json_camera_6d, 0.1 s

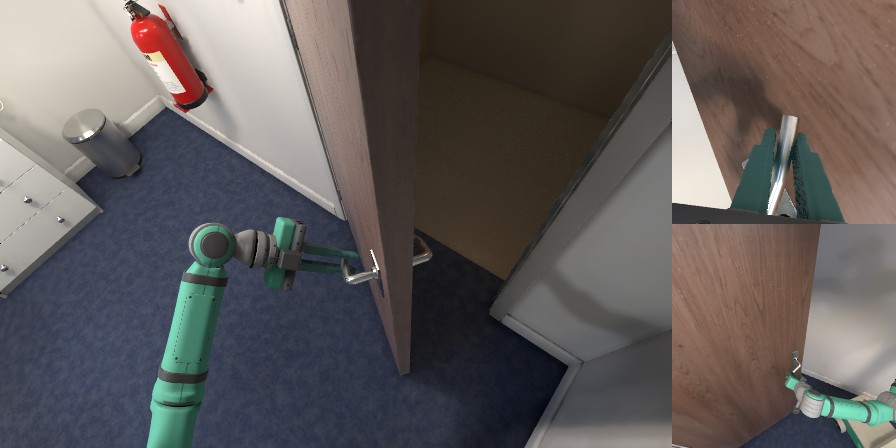R 29 79 758, 90 16 41, 24 -96 -16, 18. Camera 1655, -17 -48 -86
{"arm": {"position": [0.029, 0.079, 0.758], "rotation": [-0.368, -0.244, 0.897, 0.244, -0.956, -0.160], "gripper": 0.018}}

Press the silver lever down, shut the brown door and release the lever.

{"arm": {"position": [0.034, 0.090, 0.760], "rotation": [-0.361, -0.192, 0.913, 0.266, -0.959, -0.097], "gripper": 0.000}}
